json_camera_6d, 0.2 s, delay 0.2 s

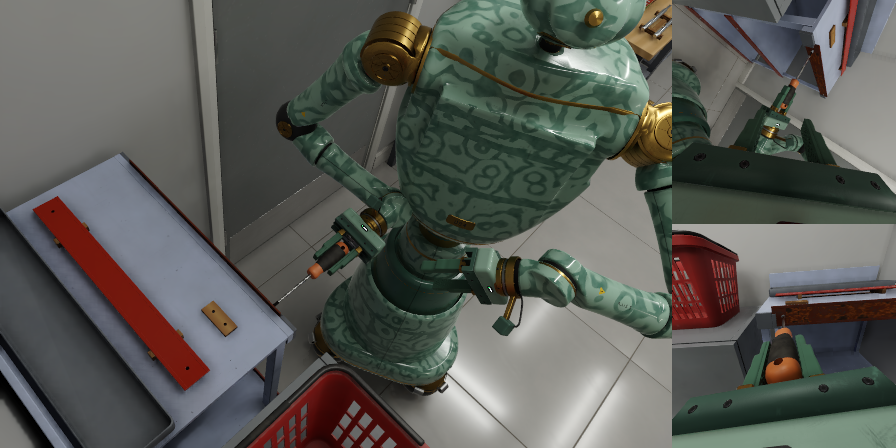R -20 78 1080, -70 55 -46, -68 -71 18, 33. L 178 94 953, -82 4 57, -47 -60 -65, 50. Base. Camera 1838, 14 -57 -81
{"right": {"position": [-0.020, 0.078, 1.080], "rotation": [0.229, -0.433, -0.872, -0.678, -0.714, 0.176], "gripper": 0.033}, "left": {"position": [0.178, 0.094, 0.953], "rotation": [-0.314, 0.798, -0.514, -0.471, -0.601, -0.645], "gripper": 0.050}, "base": [0.000, 0.000, 0.000]}

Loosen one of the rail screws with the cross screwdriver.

{"right": {"position": [-0.022, 0.082, 1.079], "rotation": [0.692, 0.369, -0.621, -0.157, -0.762, -0.628], "gripper": 0.000}, "left": {"position": [0.177, 0.094, 0.953], "rotation": [-0.315, 0.798, -0.513, -0.472, -0.601, -0.645], "gripper": 0.050}, "base": [0.000, 0.000, 0.000]}
